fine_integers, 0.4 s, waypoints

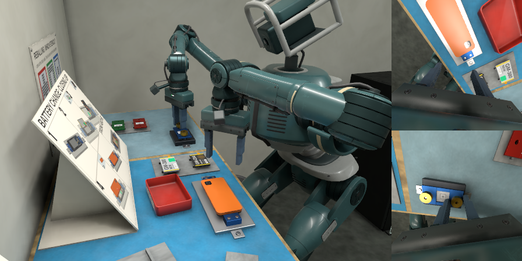R 298 -231 47, 0 -1 -100, 12 -99 1, 32. L 347 105 81, 1 0 -100, 53 -85 1, 70. Base. Camera 755 670 442, -46 -80 -39, -86 50 -1
29807,-23140,4650,31251,1903,-50,3155,34672,10502,8081,30184,8618,147,7005,0,0,0

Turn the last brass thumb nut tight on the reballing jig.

29819,-23162,4598,27207,15580,-46,3155,34726,10504,8106,30187,8619,144,7005,41,-29,1
